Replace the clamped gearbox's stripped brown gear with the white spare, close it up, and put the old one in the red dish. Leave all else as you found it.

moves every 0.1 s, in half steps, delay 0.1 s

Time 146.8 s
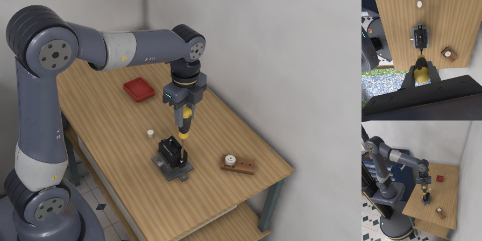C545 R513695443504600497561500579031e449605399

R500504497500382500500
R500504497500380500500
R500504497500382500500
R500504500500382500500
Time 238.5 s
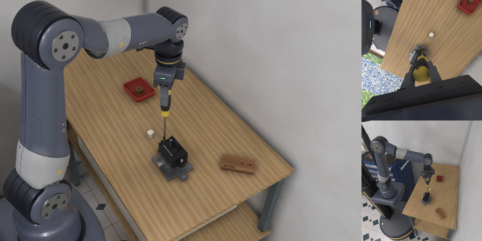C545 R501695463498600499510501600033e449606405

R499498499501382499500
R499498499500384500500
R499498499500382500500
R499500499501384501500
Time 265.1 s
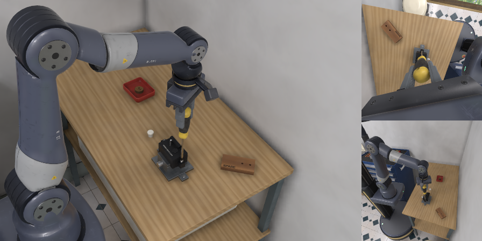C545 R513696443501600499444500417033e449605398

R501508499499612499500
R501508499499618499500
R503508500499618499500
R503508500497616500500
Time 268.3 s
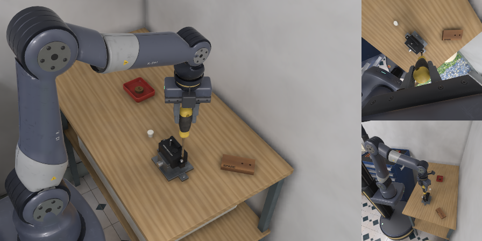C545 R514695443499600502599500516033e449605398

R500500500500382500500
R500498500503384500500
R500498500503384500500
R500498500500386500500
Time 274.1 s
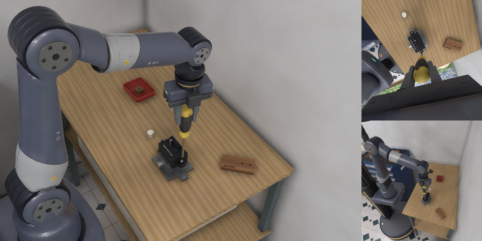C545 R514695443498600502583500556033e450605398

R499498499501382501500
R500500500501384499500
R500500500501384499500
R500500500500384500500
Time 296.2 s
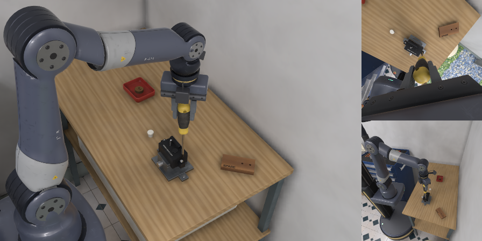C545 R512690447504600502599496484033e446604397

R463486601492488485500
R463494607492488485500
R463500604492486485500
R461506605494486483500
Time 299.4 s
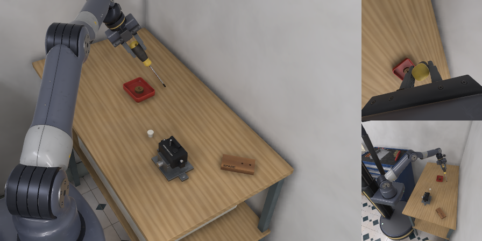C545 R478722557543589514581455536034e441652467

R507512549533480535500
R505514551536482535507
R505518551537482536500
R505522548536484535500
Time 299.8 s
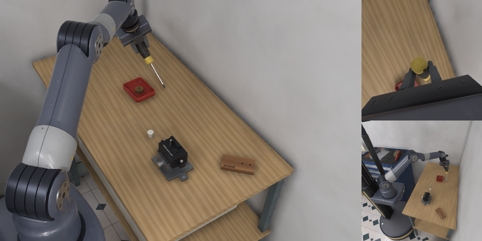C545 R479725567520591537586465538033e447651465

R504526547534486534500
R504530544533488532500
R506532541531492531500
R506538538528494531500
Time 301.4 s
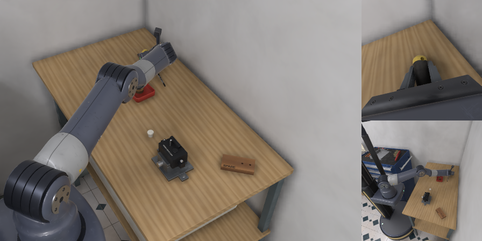C545 R481749586470560574591496540034e467686470

hold
R497500497
hold
hold
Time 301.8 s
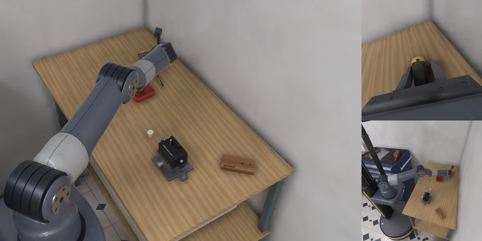C545 R482749587470560574591495540046e467686470

R501482490
R503466481
R507452477500498497500
R506456476497494492500
R506462470492480476500
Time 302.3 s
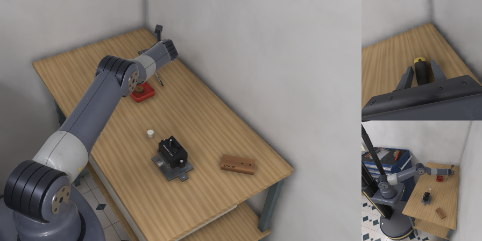C545 R483744584470561574591495541046e467678468

R504472463487464461497
R503480452483454453500
R502482445481448450500
R501484439478444450500
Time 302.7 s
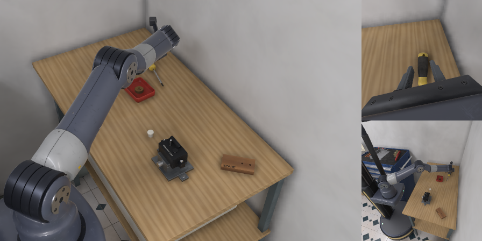C545 R484738575472576558572476566043e466668466

R501486436478442453500
R501488436478442456500
R501490433477440457500
R501492433475436459500
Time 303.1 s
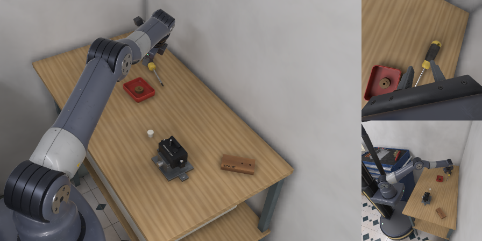C545 R484735563480591537534471590043e463663466

R501492433475436462500
R501494433476436464500
R499492432474434466500
R499494432474434469500
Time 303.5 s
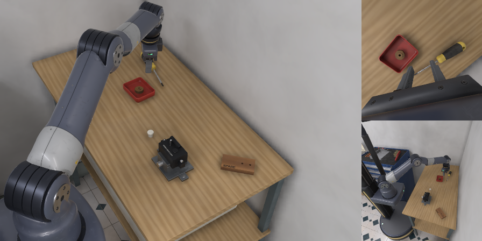C545 R484734550496599513481486597043e458655464

R500494435473434470500
R501496433472432472500
R501496436472434474500
R501496436473434476500
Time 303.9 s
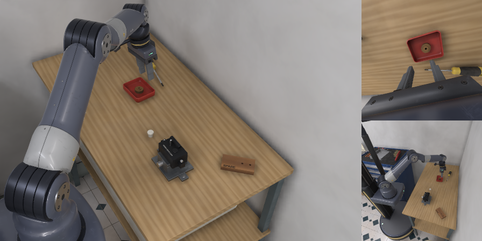C545 R484733536517598496436514576043e452646461

R501496436472432477500
R503496438471432479500
R501496439471432479500
R501498439469432480500
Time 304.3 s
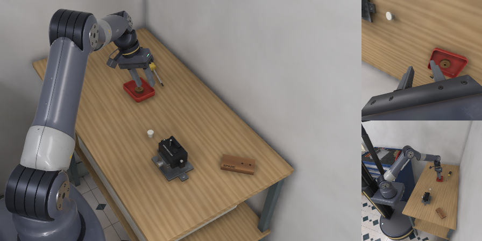C545 R485733522538592490413539530043e446637456

R501498439468432482500
R503498440469432483500
R501498442469432483500
R503500443468432485500
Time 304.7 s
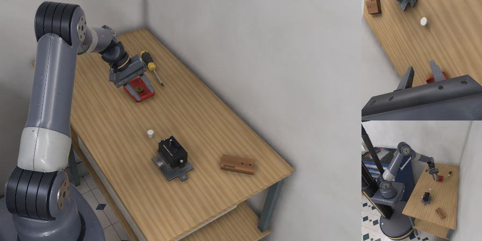C545 R485732508557582495421552467043e440627448

R503502446468432487500
R503502446468432487500
R503502449468434487500
R503504449467432486500
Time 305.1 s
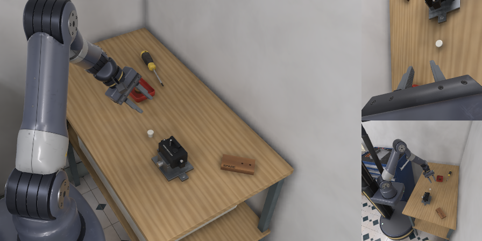C545 R485733497564576507456545422043e439621440

R503506452467432486500
R503508455467432489500
R506510457467432489500
R507512463467436489500
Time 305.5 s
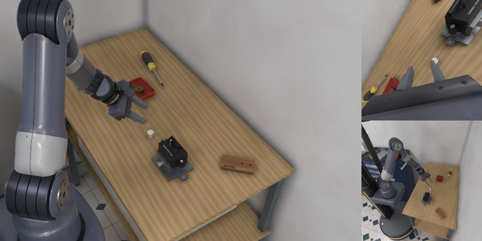C545 R485735487564574522506523403043e440617434

R506514470470438489500
R505514483477452493500
R505512491483468495500
R503506497491484498500
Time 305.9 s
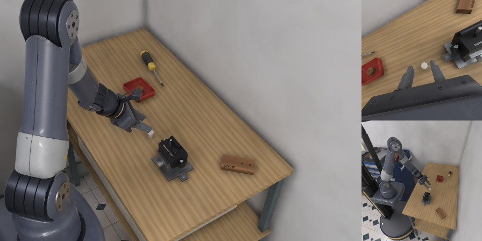C545 R486738482558575531543504410043e443616432

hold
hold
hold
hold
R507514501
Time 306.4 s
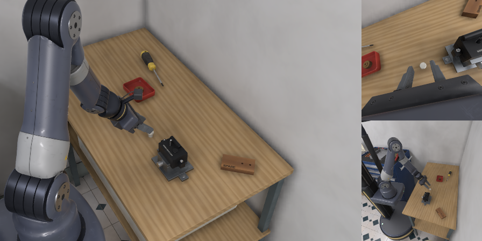C545 R486739482557576532549500413043e444616432

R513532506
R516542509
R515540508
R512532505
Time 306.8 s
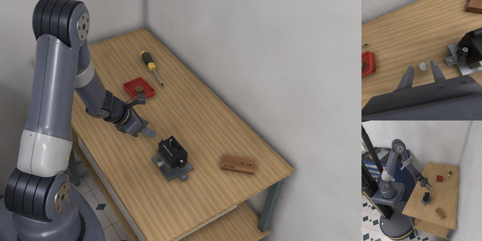C545 R489746483557576532549500413043e446620438

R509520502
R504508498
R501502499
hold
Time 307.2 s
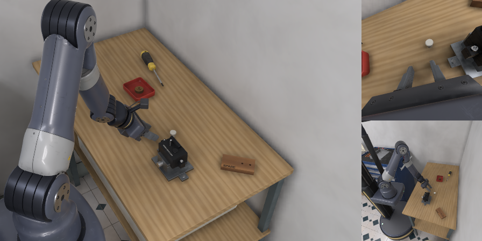C545 R490750484557576532549500413043e449624442

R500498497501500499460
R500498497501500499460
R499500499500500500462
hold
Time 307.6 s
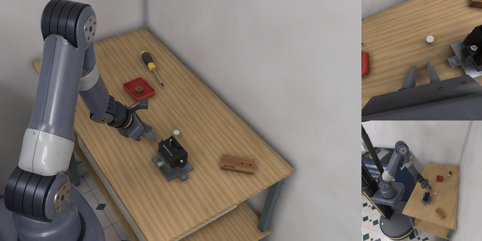C545 R490750484557575532549500413024e449624442

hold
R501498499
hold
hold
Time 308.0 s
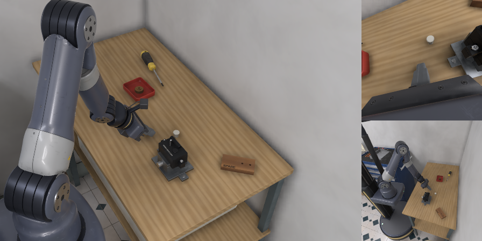C545 R490750484557575532549500413000e449624442

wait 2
R503484497501502499500
R508466497503510497540
R524452497504526496540
R542448498503540494540
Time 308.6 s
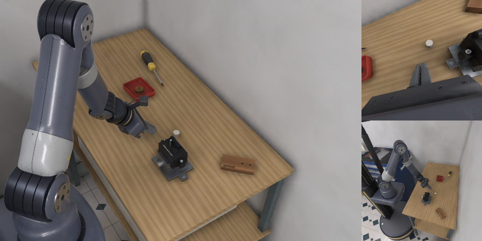C545 R492745484560574530544500410008e448622440

R556456494500550497532
R559472494499552504500
R548494495499540507500
R530508497499524507500
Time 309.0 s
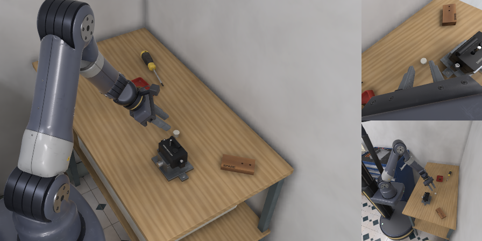C545 R504737484567574507510500401043e449621438

R515510498
R506502497500504500500
hold
hold
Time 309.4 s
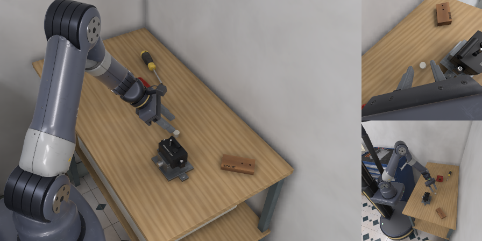C545 R507738483566576501502500400044e451623440

R507516501
R516532503
R520540502
R517538499
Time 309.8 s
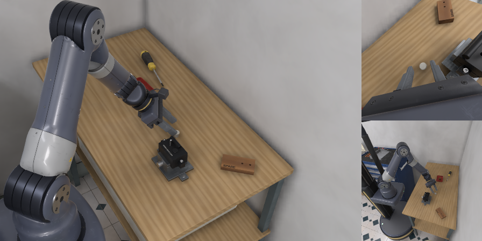C545 R509743484566575501502500400044e453625442

R513532498
R510522498
R507510498
R501502499
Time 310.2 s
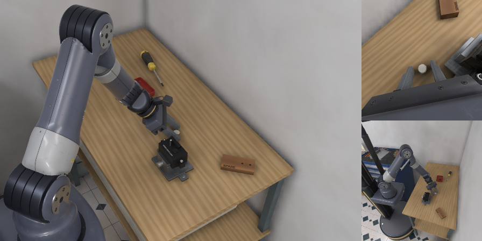C545 R511750484565576501502500400044e457630446

hold
R499498499500500500460
R500498497500500500460
R500498497500500500460
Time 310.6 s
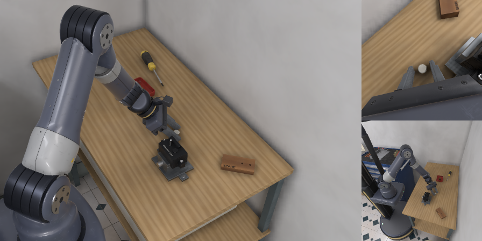C545 R511750484566576501502500400033e457630447

hold
hold
hold
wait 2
R501486499
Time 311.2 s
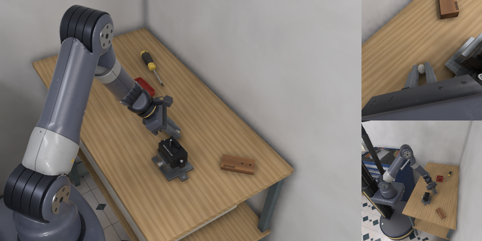C545 R511750484566576501502500400019e457630447

R500470497
R498446490500496500500
R496426480500492500500
R494412459501486501500
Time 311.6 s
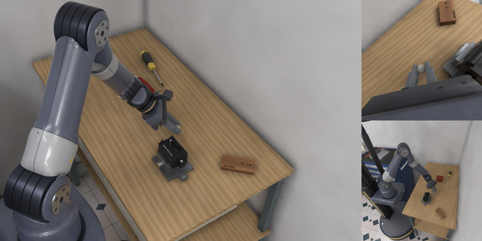C545 R511739482565576503505500400019e454623439

R490406442500482500500
R486408426500478500500
R486420417500476500500
R486452417500476500500
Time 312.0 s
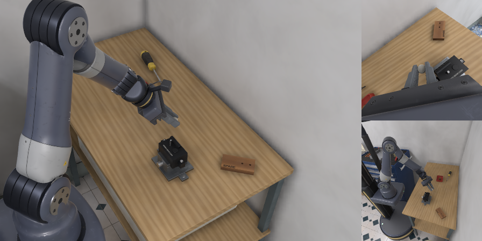C545 R509722470564576513519500402019e449611421

R488486427500478500500
R492514455500486500500
R498532485500494500500
R500532497
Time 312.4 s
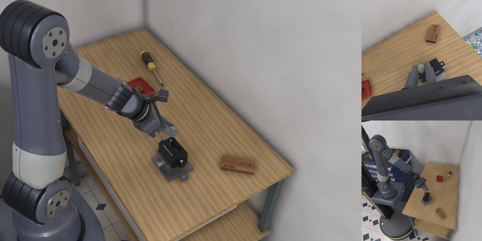C545 R506720457562575521532500405019e444605405

R500520500
R500510500
hold
hold
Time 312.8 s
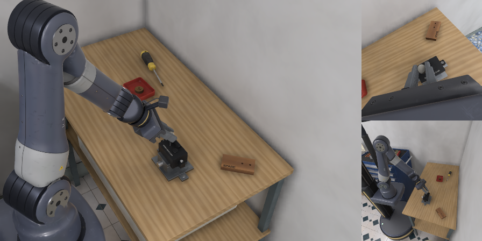C545 R506724457562576521533500405019e446607409

hold
R500502497
R500506497
R500510497
R500510497
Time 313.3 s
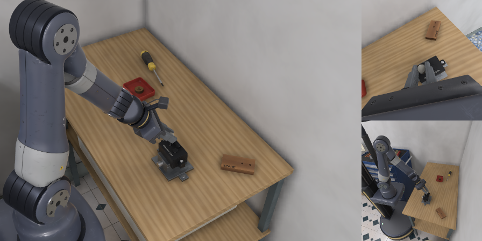C545 R506725457562576521532500405019e447607410

R499506499
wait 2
R500506500
R500508500
hold
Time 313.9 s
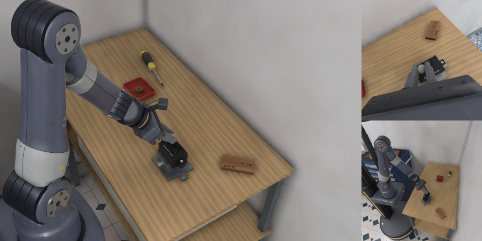C545 R506726457563575521532500405019e447607411

R500510500
hold
hold
hold
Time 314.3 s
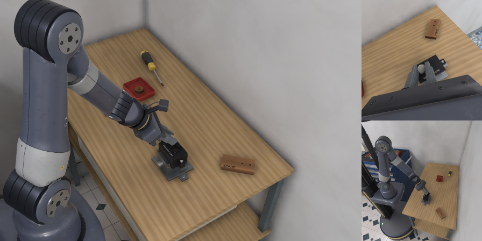C545 R506727457562576521532500405019e448608412

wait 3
R499498501
hold
hold
R500502500
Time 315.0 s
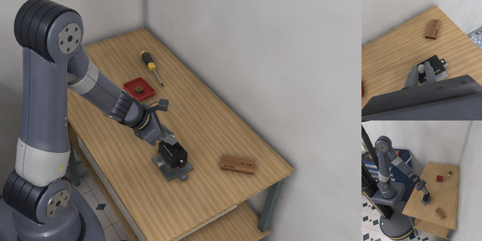C545 R506727457562576521532500405019e448608412

R500508500
R500510500
R500510500
R501514501
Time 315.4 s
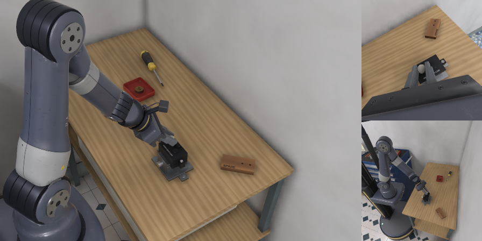C545 R506728457562575521532500405019e449608413

R501518501
R503522503
R503524503
R503526503
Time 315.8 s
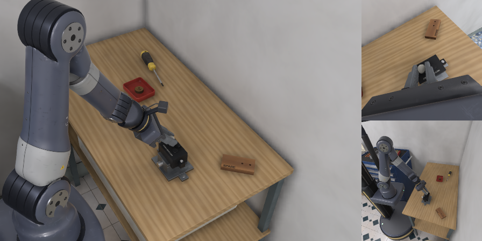C545 R506728457563574521532500405019e449609414

R501524501
R499516501
R497508500
R497502500
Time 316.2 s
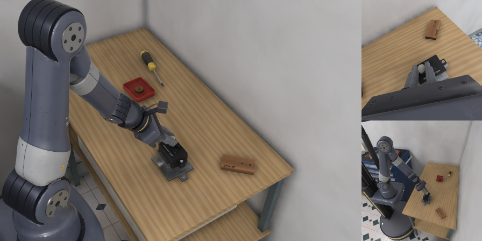C545 R506728457564574522532500405019e449609414

R496496499
R496492499
R497490500
R497492500
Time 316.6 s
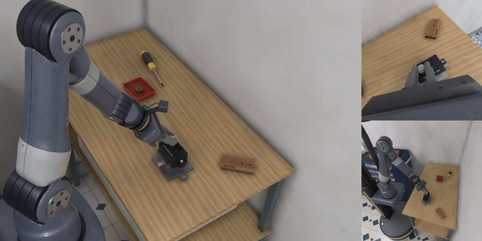C545 R506728457562575521532500405019e448608412

hold
hold
R497496500
R497498500501500499525
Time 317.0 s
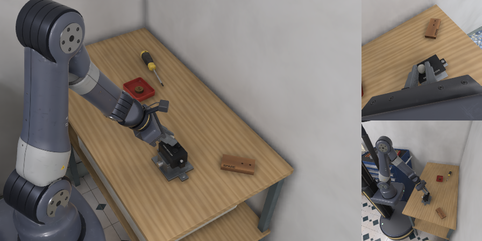C545 R506728457562576521532500405019e448608412

R497500500
hold
hold
hold
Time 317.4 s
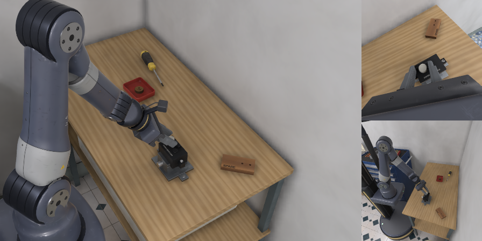C545 R506728457562575521532500405038e448608413

hold
hold
hold
R494482497
R487462494500500500536
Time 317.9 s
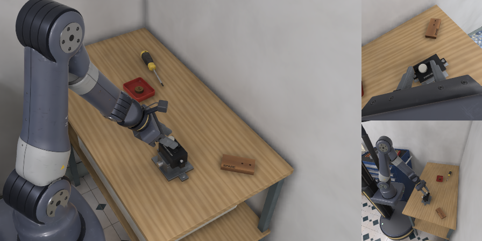C545 R506728457562575521532500405044e448608413

R480444490
R475432488
R468420487
R467418486499500501500
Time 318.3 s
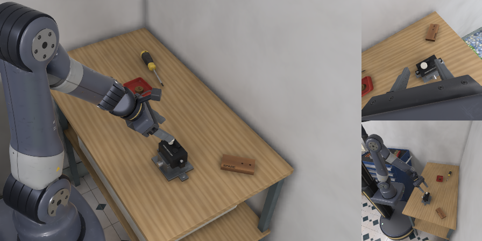C545 R501714455563575521532500405070e440604400

R471430490
R480448493
R490472496
hold
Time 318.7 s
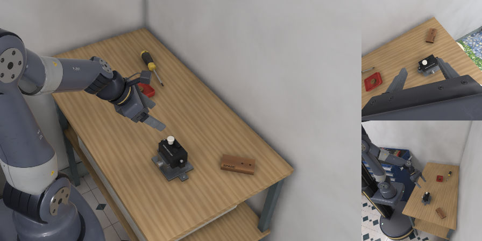C545 R495700454562575521532500405080e431603383

hold
R501500499
hold
hold
